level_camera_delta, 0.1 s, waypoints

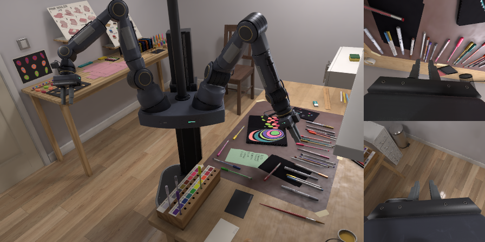R -566 473 1042, -3 80 -60, -100 0 5, 24. L 452 710 950, 41 84 -35, 55 8 83, 20. Base. Camera 820, -5 51 86, 100 10 0

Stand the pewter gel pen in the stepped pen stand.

R500500500 L532554514494504474500 B501500499
